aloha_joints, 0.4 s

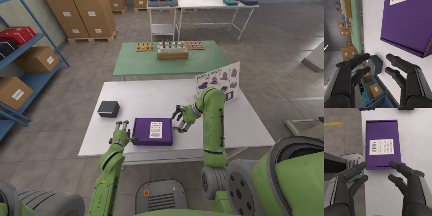R joints 10 -40 84 75 101 -156 81, 414 -128 197, 7 50 -86, 99 -14 1, 50, tips 18 -33 147, 18 33 146, -18 33 147, -18 -33 147. L joints -11 -54 37 122 2 -55 29, 447 165 160, 85 -1 -52, -52 1 -85, 36, tips 18 26 147, 18 -26 147, -18 -26 147, -18 26 146. Torso joints 712. Base. Head -7 53. Camera 104 -9 771, 60 -7 -80, -12 -99 0
[-0.195, -0.938, 0.645, 2.122, 0.041, -0.962, 0.499, 0.28, 0.018, 0.026, 0.147, 0.018, -0.026, 0.147, -0.018, -0.026, 0.147, -0.018, 0.026, 0.146, 0.175, -0.695, 1.474, 1.307, 1.771, -2.730, 1.417, 0.40, 0.018, -0.033, 0.147, 0.018, 0.033, 0.146, -0.018, 0.033, 0.147, -0.018, -0.033, 0.147, 0.712, 0.000, 0.000, 0.000, -0.123, 0.926]

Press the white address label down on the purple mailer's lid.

done
